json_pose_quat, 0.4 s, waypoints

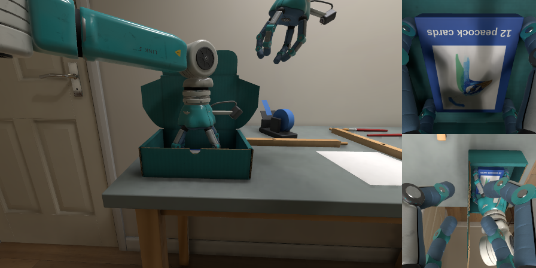R 609 -173 1051, 1 29 -96, -69 70 21, 43, tips 0 -28 123, 28 0 123, 0 28 123, -28 0 123. L 548 7 816, 0 -1 -100, -75 -66 0, 119, tips 0 67 124, 66 0 124, 0 -66 124, -66 0 124. Base. Head 0 16. Camera 172 0 980, 96 0 -28, 0 -100 0
{"right": {"position": [0.609, -0.173, 1.051], "rotation": [0.057, -0.365, 0.919, 0.135], "gripper": 0.043, "thumb": [0.000, -0.028, 0.123], "index": [0.028, 0.000, 0.123], "middle": [0.000, 0.028, 0.123], "ring": [-0.028, 0.000, 0.123]}, "left": {"position": [0.548, 0.007, 0.816], "rotation": [0.004, 0.912, -0.409, 0.004], "gripper": 0.119, "thumb": [0.000, 0.067, 0.124], "index": [0.066, 0.000, 0.124], "middle": [0.000, -0.066, 0.124], "ring": [-0.066, 0.000, 0.124]}, "base": [0.000, 0.000, 0.000], "head": [-0.001, 0.279]}

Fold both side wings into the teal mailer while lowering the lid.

{"right": {"position": [0.609, -0.172, 1.050], "gripper": 0.044, "thumb": [0.000, -0.029, 0.124], "index": [0.029, 0.000, 0.123], "middle": [0.000, 0.029, 0.123], "ring": [-0.029, 0.000, 0.123]}, "left": {"position": [0.547, 0.007, 0.823], "gripper": 0.126, "thumb": [0.000, 0.072, 0.123], "index": [0.072, 0.000, 0.123], "middle": [0.000, -0.071, 0.123], "ring": [-0.071, 0.000, 0.124]}}
